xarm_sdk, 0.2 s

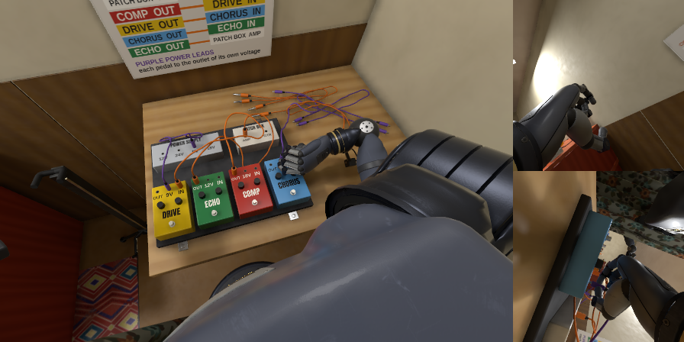R 346 -283 77, 81 48 -35, -50 87 4, 0, tips 17 35 106, 19 55 108, 7 45 62, -10 44 56, -22 42 50. L 522 286 297, 86 0 -51, -51 0 -86, 33, tips 16 -14 110, 15 -80 110, 6 -43 74, -10 -40 66, -21 -39 60. Base. Head -35 60. Camera 104 -38 599, 40 -28 -87, -58 -82 0
right.set_servo_cartesian([345.7, -283.4, 77.2, 173.3, 69.4, -156.5])
right.set_gripper_position(0)
right.move_thumb(16.8, 35.5, 105.7)
right.move_index(18.6, 55.3, 108.0)
right.move_middle(6.6, 45.3, 62.4)
right.move_ring(-10.1, 43.6, 55.6)
right.move_little(-22.0, 41.7, 50.5)
left.set_servo_cartesian([521.9, 285.8, 297.3, -120.4, -0.1, -90.1])
left.set_gripper_position(293)
left.move_thumb(15.7, -13.8, 109.6)
left.move_index(15.3, -80.5, 110.0)
left.move_middle(6.4, -43.3, 73.8)
left.move_ring(-9.8, -39.9, 65.7)
left.move_little(-21.5, -38.8, 59.6)
base.move(0.0, 0.0, 0.0)
head.move(-35.2, 60.5)

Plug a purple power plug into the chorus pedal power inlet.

right.set_servo_cartesian([346.9, -285.4, 70.6, 173.2, 69.4, -156.5])
right.set_gripper_position(5)
right.move_thumb(19.8, 48.5, 99.2)
right.move_index(21.6, 42.3, 99.0)
right.move_middle(6.6, 45.3, 62.7)
right.move_ring(-10.7, 43.4, 55.7)
right.move_little(-21.4, 41.3, 50.9)
left.set_servo_cartesian([522.2, 285.3, 297.1, -120.4, -0.1, -90.1])
left.set_gripper_position(292)
left.move_thumb(15.7, -13.8, 109.7)
left.move_index(15.2, -80.6, 110.0)
left.move_middle(6.4, -43.3, 74.0)
left.move_ring(-9.8, -40.0, 65.0)
left.move_little(-21.4, -38.7, 59.8)
